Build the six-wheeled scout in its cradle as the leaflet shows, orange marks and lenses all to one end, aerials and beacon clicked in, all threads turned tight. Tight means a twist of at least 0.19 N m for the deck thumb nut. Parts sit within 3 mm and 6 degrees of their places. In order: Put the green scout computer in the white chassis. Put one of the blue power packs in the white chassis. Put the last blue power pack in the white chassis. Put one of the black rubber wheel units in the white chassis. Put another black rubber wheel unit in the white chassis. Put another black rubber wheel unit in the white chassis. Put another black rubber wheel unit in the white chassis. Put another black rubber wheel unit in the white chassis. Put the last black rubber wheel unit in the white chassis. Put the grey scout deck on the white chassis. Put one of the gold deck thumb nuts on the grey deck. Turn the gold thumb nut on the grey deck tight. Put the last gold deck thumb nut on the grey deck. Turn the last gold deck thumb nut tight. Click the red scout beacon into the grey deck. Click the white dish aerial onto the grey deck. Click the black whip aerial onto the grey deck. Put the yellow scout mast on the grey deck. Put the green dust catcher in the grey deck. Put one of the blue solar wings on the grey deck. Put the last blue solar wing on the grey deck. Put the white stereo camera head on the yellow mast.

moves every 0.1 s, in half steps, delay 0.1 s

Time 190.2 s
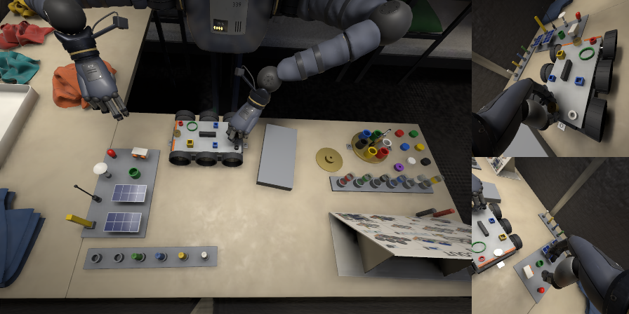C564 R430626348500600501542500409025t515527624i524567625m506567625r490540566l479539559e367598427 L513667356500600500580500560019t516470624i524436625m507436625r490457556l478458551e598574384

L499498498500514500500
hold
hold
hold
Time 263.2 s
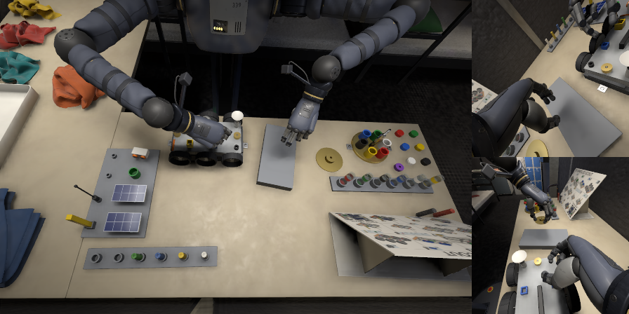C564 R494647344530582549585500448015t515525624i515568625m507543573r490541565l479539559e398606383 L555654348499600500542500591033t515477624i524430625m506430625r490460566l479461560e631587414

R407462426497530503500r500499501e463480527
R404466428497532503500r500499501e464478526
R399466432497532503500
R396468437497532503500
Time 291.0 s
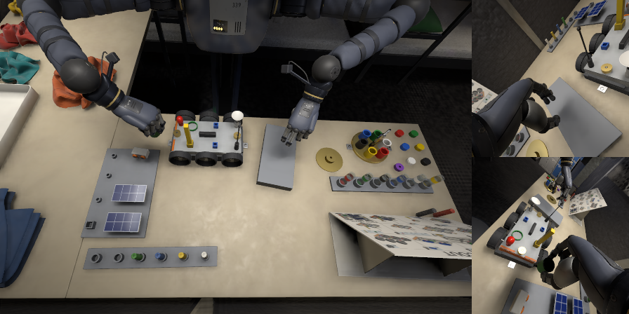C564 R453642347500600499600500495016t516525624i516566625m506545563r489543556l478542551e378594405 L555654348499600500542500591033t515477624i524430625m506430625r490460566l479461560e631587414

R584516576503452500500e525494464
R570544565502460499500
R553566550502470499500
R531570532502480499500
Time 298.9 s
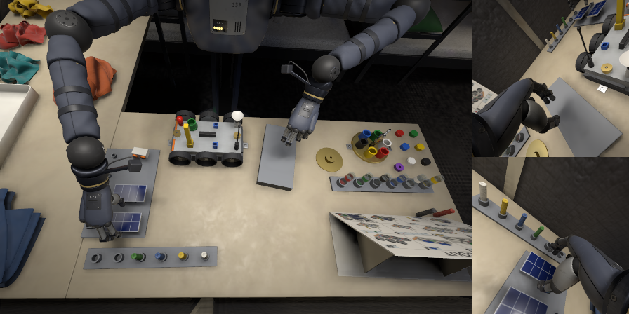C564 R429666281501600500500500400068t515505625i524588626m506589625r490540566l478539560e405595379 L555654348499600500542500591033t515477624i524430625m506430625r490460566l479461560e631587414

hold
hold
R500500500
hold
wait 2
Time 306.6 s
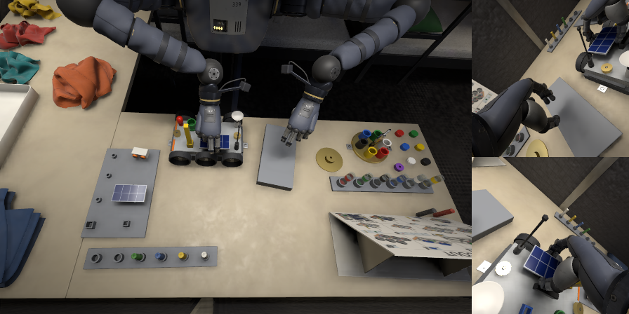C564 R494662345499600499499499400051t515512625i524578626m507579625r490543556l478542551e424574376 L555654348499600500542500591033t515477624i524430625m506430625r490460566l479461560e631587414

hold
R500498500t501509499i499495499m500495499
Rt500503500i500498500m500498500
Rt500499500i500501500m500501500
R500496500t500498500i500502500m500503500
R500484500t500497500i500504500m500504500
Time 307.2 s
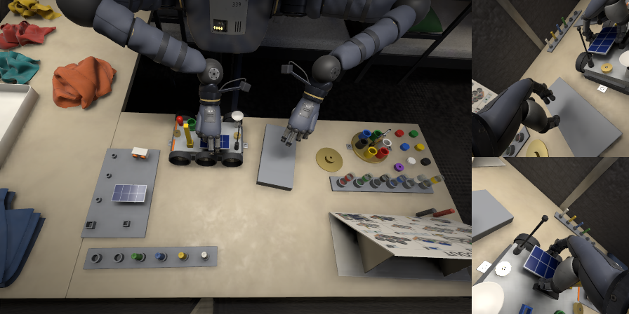C564 R494662345499600500499500400054t515510625i524579626m507580626r490543556l478542551e424574376 L555654348499600500542500591033t515477624i524430625m506430625r490460566l479461560e631587414

R499470496t500496500i500505500m500504500e496476511
R494464474t500497500i500506500m500505500r500498503l500499504
R488464443m500505500r500499503l500499503
R475474415t500498500i500504500m500504500r500498506l501498506
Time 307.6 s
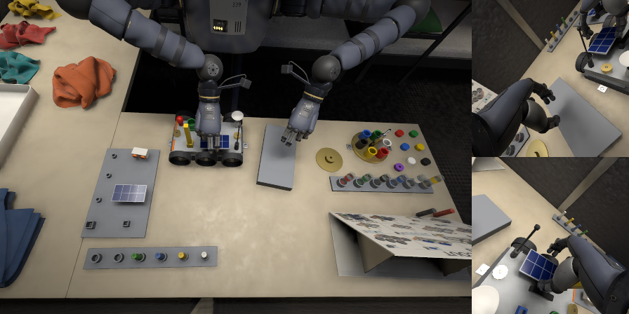C564 R493656341499600499499499400063t515507625i524585626m507585626r490542557l478541553e422570378 L555654348499600500542500591033t515477624i524430625m506430625r490460566l479461560e631587414

R461484398r500499504l500500503e483508504
R447494396l500500503e477512503
R437500402r500500502l500500502e473520501
R423508413r500500502e467524503
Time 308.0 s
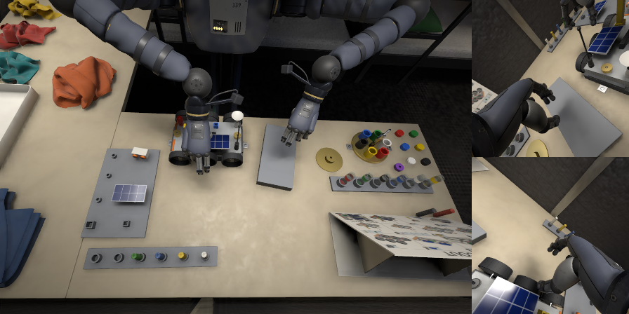C564 R484653320499600500499500400068t515505625i524588626m507588626r490541562l478540557e417573379 L555654348499600500542500591033t515477624i524430625m506430625r490460566l479461560e631587414

R412510425r500500502e459530507
R402514438r500500502l501500501e443546512
R393518453e440544518
R387522468r500500502e440532525
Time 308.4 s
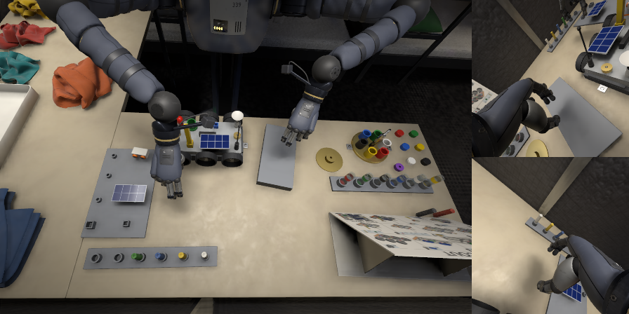C564 R464656304499600500499500400068t515505625i524588626m507588626r490541565l478540558e406581381 L555654348499600500542500591033t515477624i524430625m506430625r490460566l479461560e631587414

R385524482r500499501l500499501e443522531
R392528497
R403528506e440536538
R419526511
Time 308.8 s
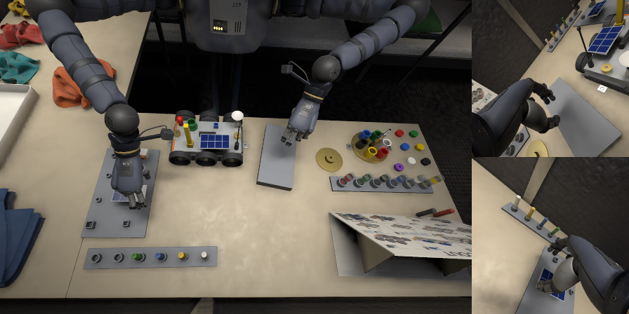C564 R440661301499600500499500400068t515505625i524588626m507588626r490540566l478539560e393587389 L555654348499600500542500591033t515477624i524430625m506430625r490460566l479461560e631587414

R439526513
R465522510
R484516505
R496508501
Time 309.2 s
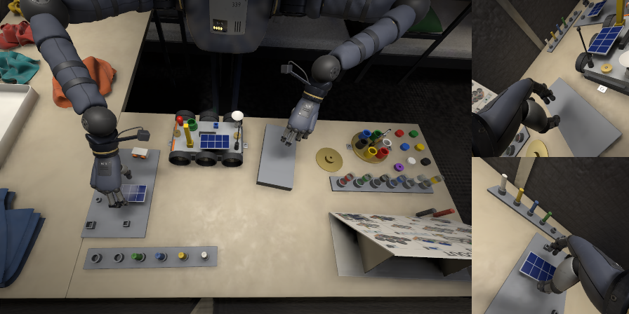C564 R428667304500600499499499400068t515505625i524588626m507588626r490540566l478539560e388591393 L555654348499600500542500591033t515477624i524430625m506430625r490460566l479461560e631587414

R498504501500500500500
hold
hold
hold
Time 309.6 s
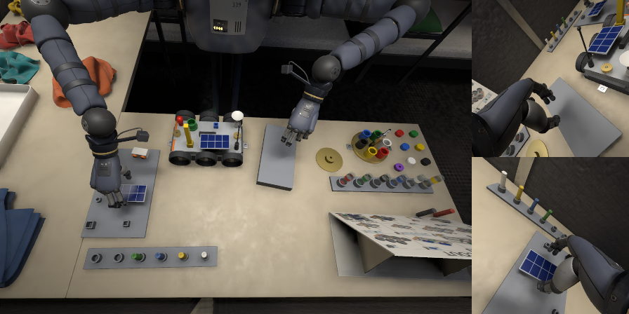C564 R428667304500600499499499400068t515505625i524588626m507588626r490540566l478539560e388591393 L555654348499600500542500591033t515477624i524430625m506430625r490460566l479461560e631587414

hold
hold
R500520500
R500540500499498498500t500504500i500496500m500496500
R500540500m500495500
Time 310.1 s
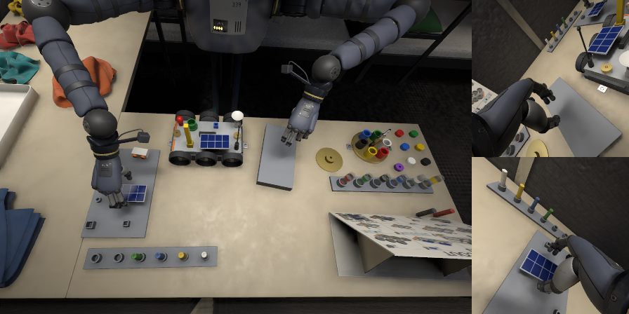C564 R428672304500600499500499400067t515506625i524588626m507587626r490540566l478539560e388593392 L555654348499600500542500591033t515477624i524430625m506430625r490460566l479461560e631587414

R500526500t500504500i500496500m500495500
R501512502t500504500i500495500m500496500
Rt500504500
Rt499500500i499500500m500499500
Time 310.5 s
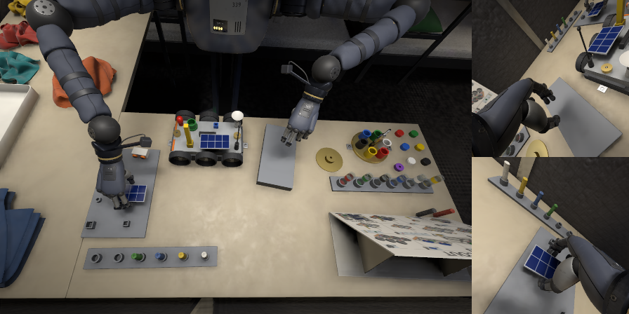C564 R428675304500600499500499400056t515511625i524581626m507582626r490540566l478539560e388595392 L555654348499600500542500591033t515477624i524430625m506430625r490460566l479461560e631587414

Rt500505500i500498500m500496500r500500499l501500499
Rt500509500i500496500m500494499r500500497l501500497
Rt501512499i500494500m499493499
R500494500r500500497l501500497
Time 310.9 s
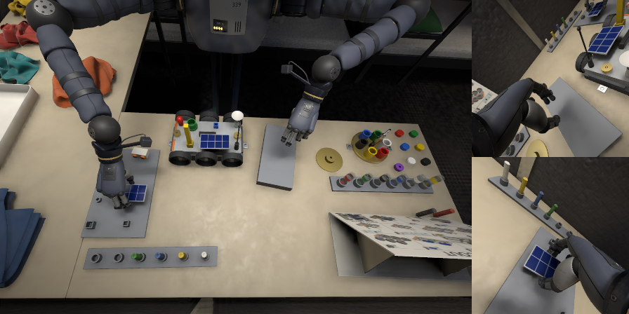C564 R428675304500600499500499400052t515513625i524580626m507580626r490540564l479539557e388595392 L555654348499600500542500591033t515477624i524430625m506430625r490460566l479461560e631587414

R500488500t500512498i499494499m500492498r500500497l501501497
R500484500
R500480500r500500497l500500498
R500478500r500500497l500500498
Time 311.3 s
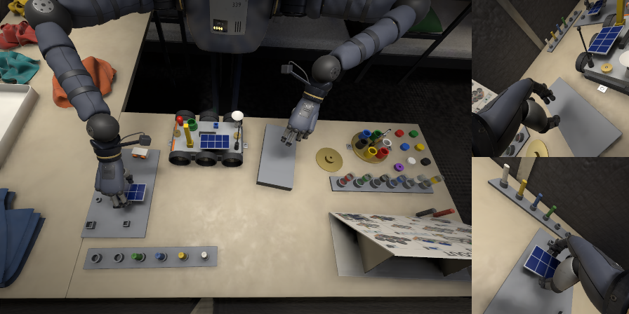C564 R428673304500600499500499400052t515513624i523579625m507579625r490540561l479540555e388595392 L555654348499600500542500591033t515477624i524430625m506430625r490460566l479461560e631587414

R500478500
R500486500e501486502
Rr500501498l500501499
hold
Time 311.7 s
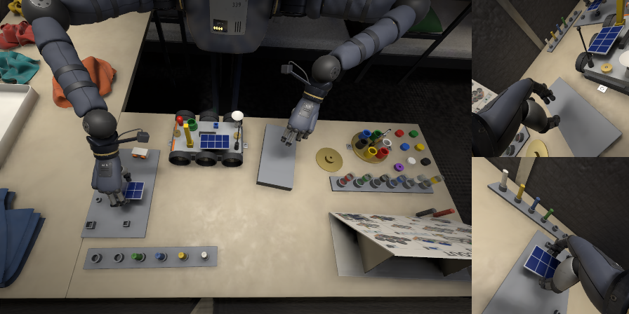C564 R428669304500600499500499400052t515513624i523579625m507579625r490540558l479540553e388592393 L555654348499600500542500591033t515477624i524430625m506430625r490460566l479461560e631587414

hold
R498476510r499501499l500501499
R500450523
R504428550
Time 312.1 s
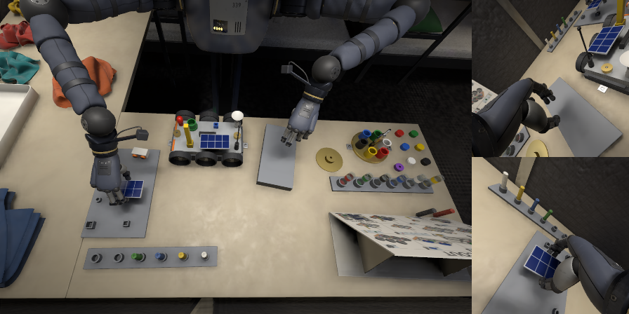C564 R428664306500600499500499400052t515513624i523579625m507579625r490541557l478541551e386590395 L555654348499600500542500591033t515477624i524430625m506430625r490460566l479461560e631587414

R510422577503500500500r500502499
R518424593e460468563
R526434600e467476558
R537442604e473480553
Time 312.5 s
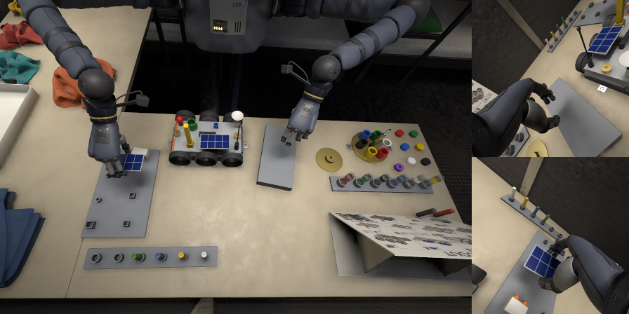C564 R431648325500600499500499400052t515513624i523579625m507579625r490543556l478541551e378584408 L555654348499600500542500591033t515477624i524430625m506430625r490460566l479461560e631587414

R549448602
R562456599503500500500
R572462596
R583470587
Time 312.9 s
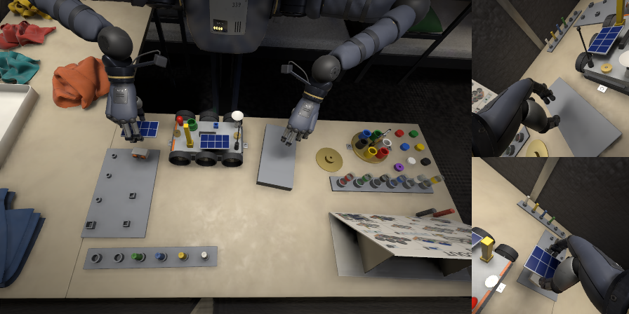C564 R444638346500600500500500400052t515513624i523579625m507579625r490543556l478541551e375580414 L555654348499600500542500591033t515477624i524430625m506430625r490460566l479461560e631587414

R594478579503500500500e541450459
R605488567e564440439
R610498558503500500500e584442425
R616514545e605454413
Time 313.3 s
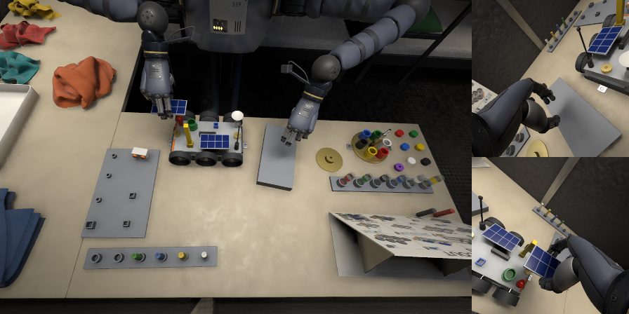C564 R466635361499600501500501400052t515513624i523579625m507579625r490543556l478541551e388569402 L555654348499600500542500591033t515477624i524430625m506430625r490460566l479461560e631587414

R614528534503500500500e621468411
R604544521e620490416
R591558511e610512427
R565564504e584526445
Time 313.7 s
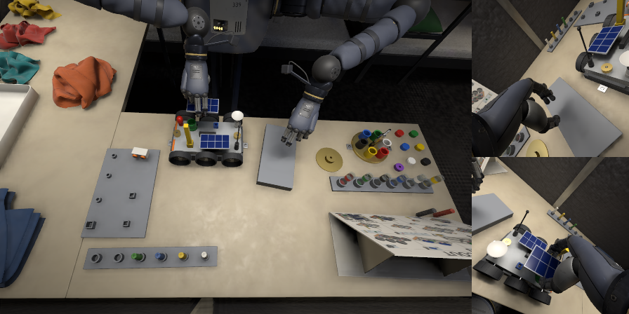C564 R489644367499600502499502400052t515513624i523579625m507579625r490543556l478541551e414566383 L555654348499600500542500591033t515477624i524430625m506430625r490460566l479461560e631587414

R537560501
R513544500
R503528500
R500514500
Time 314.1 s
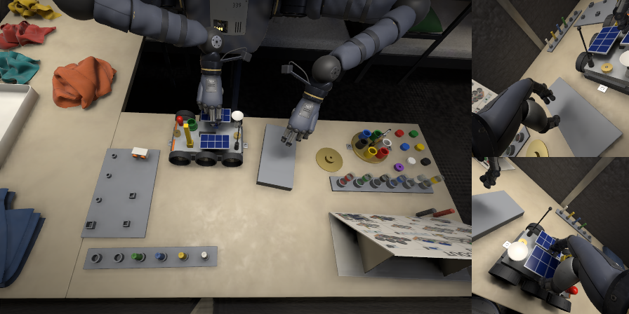C564 R494655367499600502500502400052t515513624i523579625m507579625r490543556l478541551e422572378 L555654348499600500542500591033t515477624i524430625m506430625r490460566l479461560e631587414

hold
hold
hold
hold
hold
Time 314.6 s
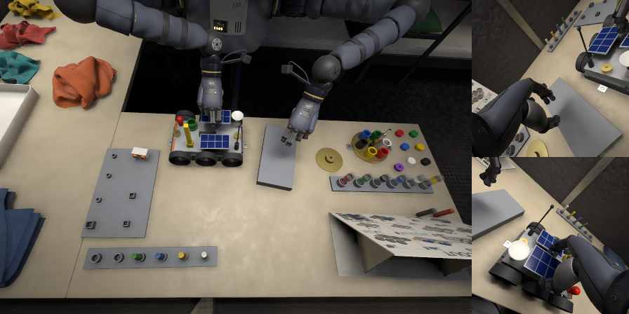C564 R494655367499600502500502400052t515513624i523579625m507579625r490543556l478541551e422572377 L555654348499600500542500591033t515477624i524430625m506430625r490460566l479461560e631587414

hold
R500506500
R500512500500498500500
R498514501
R497512500
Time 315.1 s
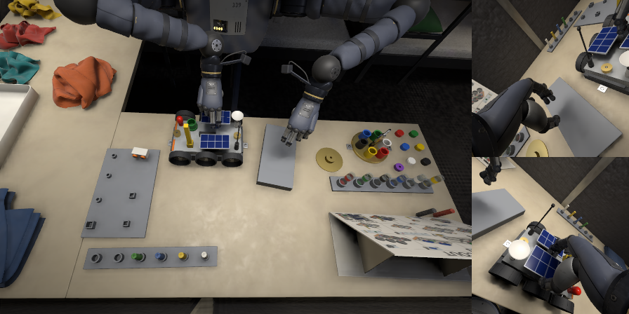C564 R494657367499600502500502400052t515513624i523579625m507579625r490543556l478541551e422574377 L555654348499600500542500591033t515477624i524430625m506430625r490460566l479461560e631587414

R500512500
R500512500
hold
hold
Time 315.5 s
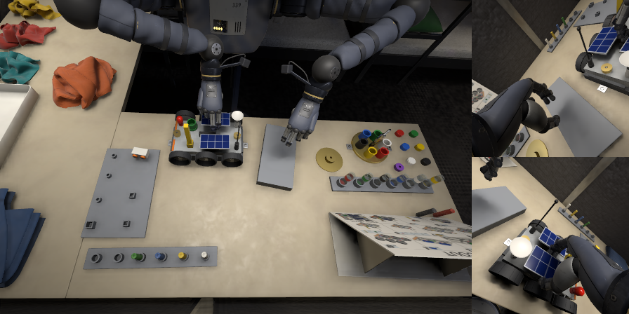C564 R494660367499600502500502400052t515513624i523579625m507579625r490543556l478541551e423575376 L555654348499600500542500591033t515477624i524430625m506430625r490460566l479461560e631587414

hold
R500504500
R500510500
R500512500
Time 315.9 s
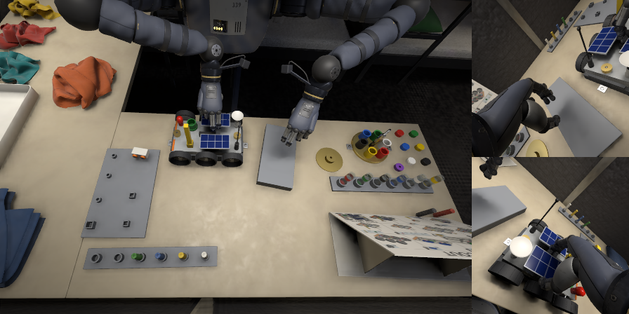C564 R494661366499600502501502400052t515513624i523579625m507579625r490543556l478541551e423576376 L555654348499600500542500591033t515477624i524430625m506430625r490460566l479461560e631587414

R500510500
hold
R498502501
hold
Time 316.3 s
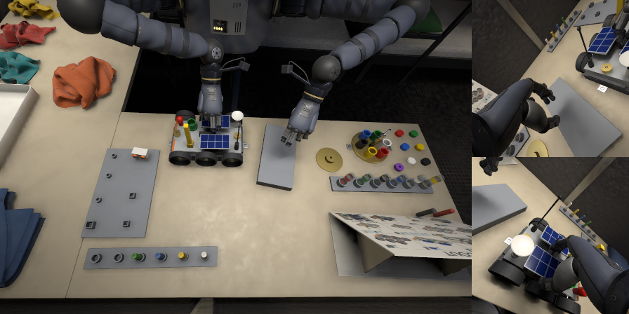C564 R494662366499600502501502400052t515513624i523579625m507579625r490543556l478541551e423577375 L555654348499600500542500591033t515477624i524430625m506430625r490460566l479461560e631587414

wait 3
R500498500t501506500i500498500m500497500
Rt501500500i500499500m500499500
R500498500t500498500i500502500m500501500
R500496500t500497500i500503500m500503500
R500484500t499497500i500504500m500504500e499482506
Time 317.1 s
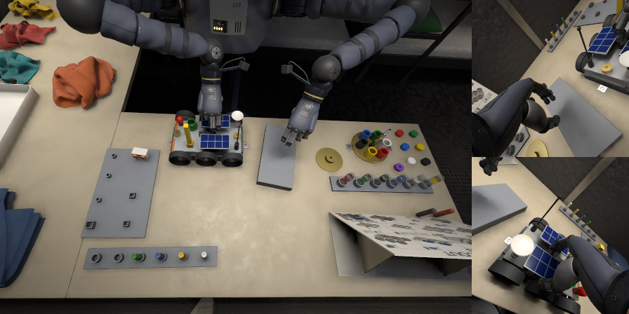C564 R494662366499600502500502400055t515510624i524581625m507580625r490543556l478541551e423577375 L555654348499600500542500591033t515477624i524430625m506430625r490460566l479461560e631587414

R500468500t500496500i500505500m500506500r500499502l500499502
R496442498500496500500t500498500r500497503l501497503
R485420494500490500500r500498506l500498505
R461408483500476500500r500499504
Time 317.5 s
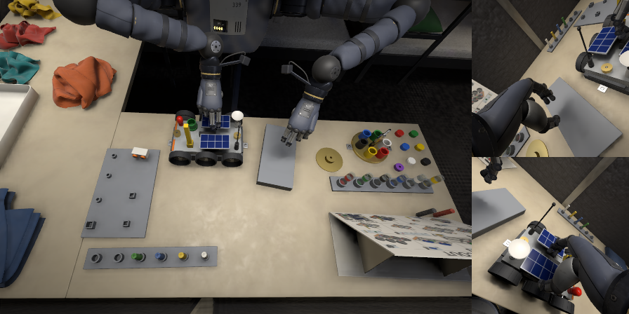C564 R493652366499600502503502400064t515507624i524586625m507586625r490541558l479539553e418569380 L555654348499600500542500591033t515477624i524430625m506430625r490460566l479461560e631587414

R436410474500462500500r500500503l500500502e374472583
R419430470500452500500r500500502l501500502
R413454468500446500500r500500502
R410476465500444500500r500500502l501500502
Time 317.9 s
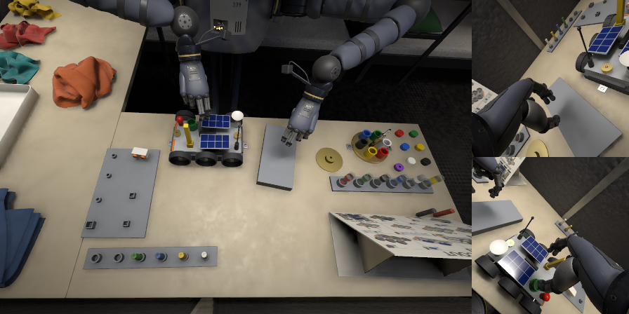C564 R479635360499600502532502405064t515507624i524586625m507586625r490540563l478539557e390570399 L555654348499600500542500591033t515477624i524430625m506430625r490460566l479461560e631587414

R412490463499446498500r500500502l500500502
R414504466499446498500r500500502
R415514468498446501500r500500502
R414526466498446501500
